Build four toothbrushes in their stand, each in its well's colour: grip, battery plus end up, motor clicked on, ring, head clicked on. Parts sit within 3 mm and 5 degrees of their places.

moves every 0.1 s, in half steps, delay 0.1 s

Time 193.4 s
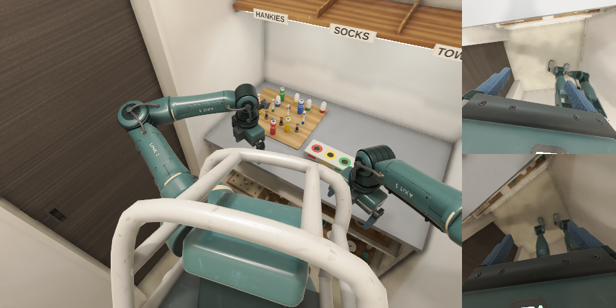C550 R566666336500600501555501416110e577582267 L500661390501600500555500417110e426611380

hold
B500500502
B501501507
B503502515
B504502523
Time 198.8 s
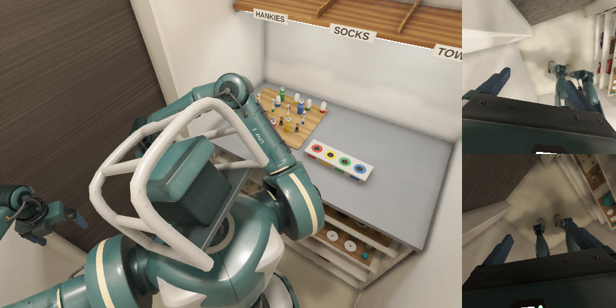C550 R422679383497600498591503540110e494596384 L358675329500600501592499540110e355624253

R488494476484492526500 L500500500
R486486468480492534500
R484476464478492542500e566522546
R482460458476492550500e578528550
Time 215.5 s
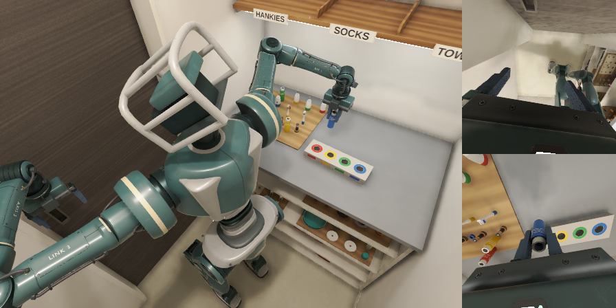C550 R598700454499600501577501436026e529626483 L351675347500600501572499570110e375625275

R546506396
R546510396
R544512398
R544516402500500500500
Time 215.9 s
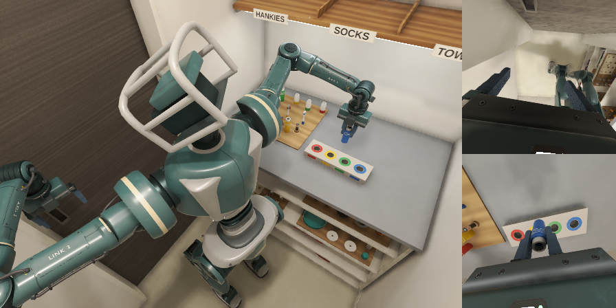C550 R606702435499600501577501436026e547631477 L351675346500600501572499570110e375625275

R542518406
R536524418
R528530432
R522532452
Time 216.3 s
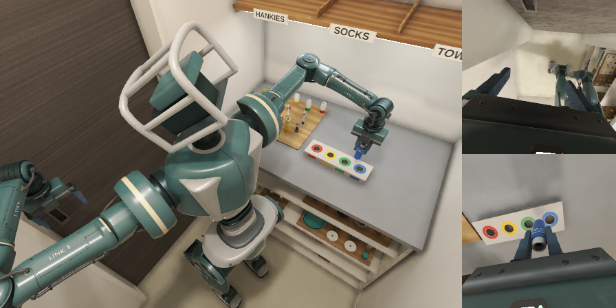C550 R614707417499600501577502436026e561638467 L351675346500600501572499570110e375625275

R512532472
R506526488
R502516498
R500508502
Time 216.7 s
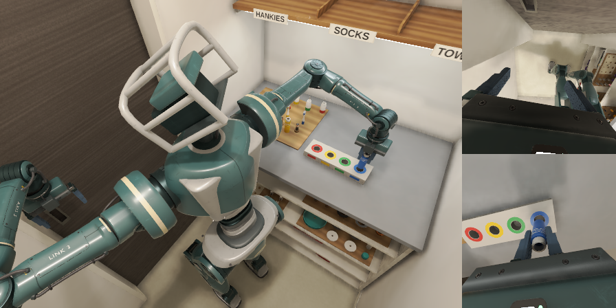C550 R616713413499600501577501436026e564640464 L351675346500600501572499570110e375625275

hold
hold
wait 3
R502500500
R504504500
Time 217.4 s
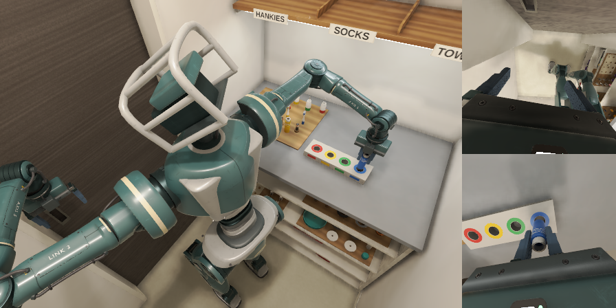C550 R616713413499600501577501436026e564640464 L351675346500600501572500570110e375625275

R504508498
R502510498
R500508500
R498508500
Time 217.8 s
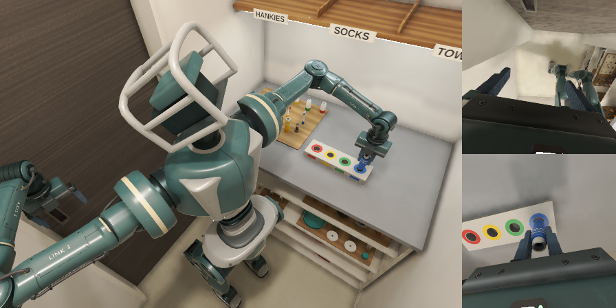C550 R617715413499600501577501436026e565641464 L351675346500600501572500570110e375625275

R500510500
R502510500
R502510502
R500510502
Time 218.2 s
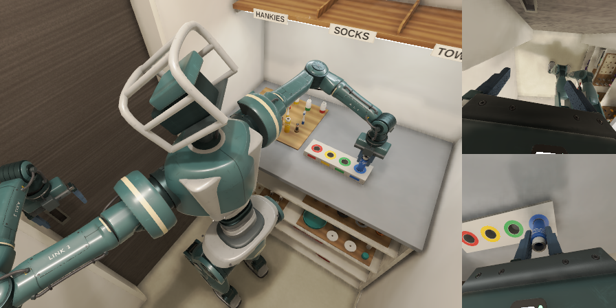C550 R617717413499600501577501436026e565641463 L351675346500600501572500570110e375625275

R500510500
R500510500
R500510500
R500510500
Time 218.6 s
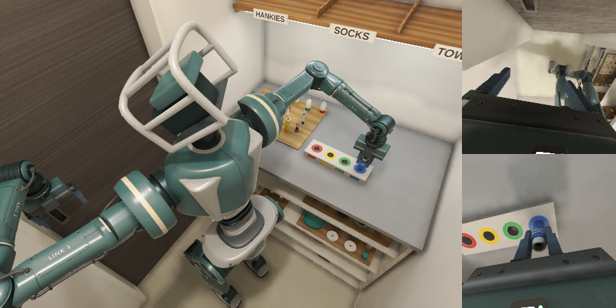C550 R617719413499600501577501436026e566641463 L351675346500600501572500570110e375625275

R500508500
R500508500
R500510500
R500510500
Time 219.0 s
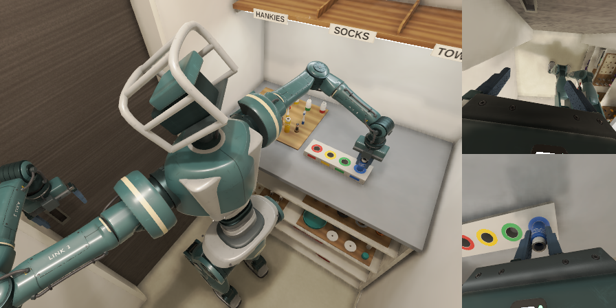C550 R617721413499600501577501436026e566642463 L351675346500600501572500570110e375625275

R500508500
R500508500
R500508500
hold
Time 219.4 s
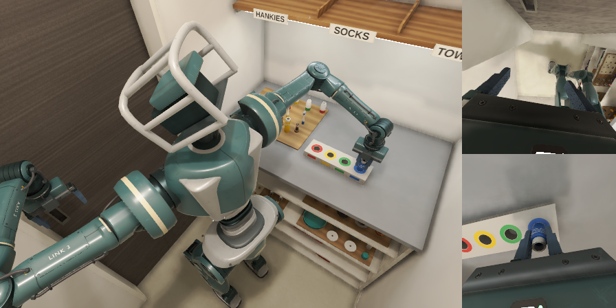C550 R617723413499600501577501436026e566642462 L351675346500600501572500570110e375625275

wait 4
R500498498
hold
hold
hold
R500500500500500500519
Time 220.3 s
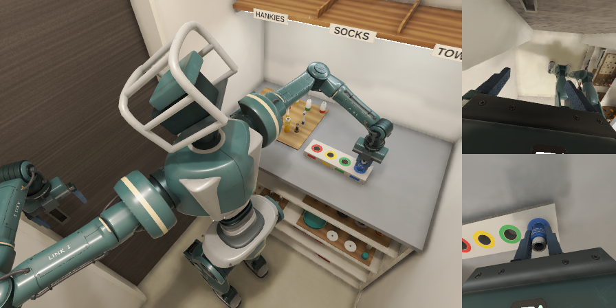C550 R617723413499600501577501436026e567642462 L351675346500600501572500570110e375625275

hold
hold
hold
hold
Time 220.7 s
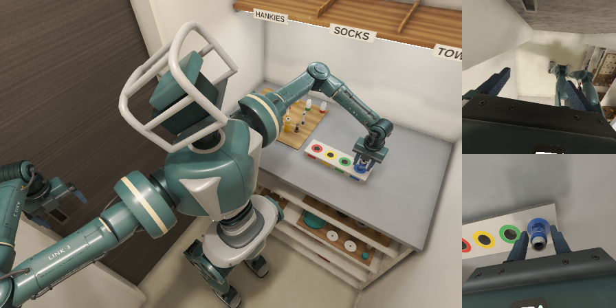C550 R617723413499600501577501436045e567642462 L351675346500600501572500570110e375625275

hold
R500490500
R500472500
R500452500
R498436504
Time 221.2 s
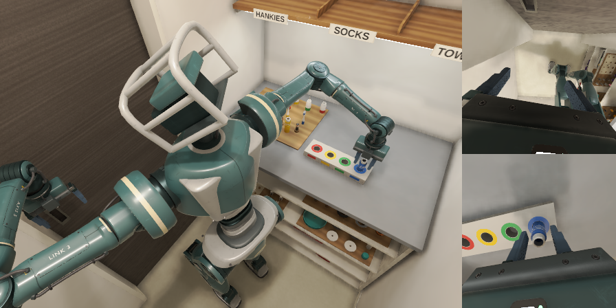C550 R617717413499600501577501436045e566641463 L351675346500600501572500570110e375625275

R490434522
R476442548
R462458574
R454472590
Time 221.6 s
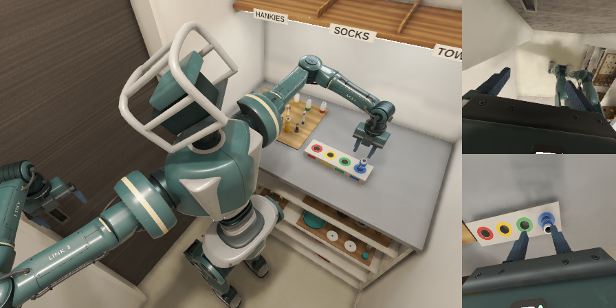C550 R611704425500600501577501436045e557636471 L351675346500600501572500570110e375625275

R452484598
R450492602
R448496602
R448498602
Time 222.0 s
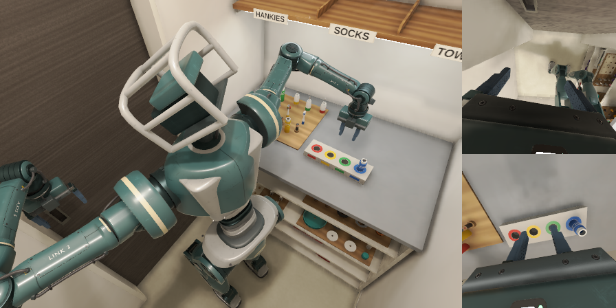C550 R601703444500600501577501436045e539628480 L351675346500600501572500570110e375625275

R450500604
R450500602
R448500602
R448502602
